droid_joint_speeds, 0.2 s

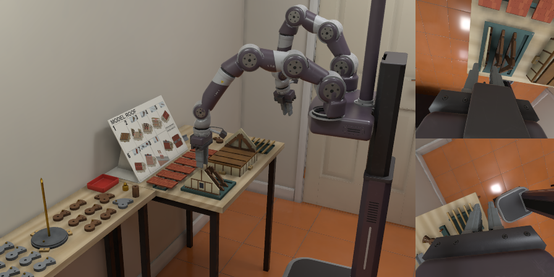R joints 6 28 28 117 -54 22 -27, 319 -283 189, -15 -29 -94, -96 28 7, 18. L joints 17 59 11 76 -1 34 -21, 514 333 140, -1 1 -100, -7 -100 -1, 28. Torso joints 846. Base. Camera -182 1937 948, 36 -86 -37, -92 -39 0

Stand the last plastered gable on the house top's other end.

[0.00, 0.00, 0.00, 0.00, 0.00, 0.00, -0.01, 0.81, 0.00, 0.13, 0.00, -0.10, 0.00, -0.03, 0.01, 0.69, 0.000, 0.000, 0.000, 0.00]
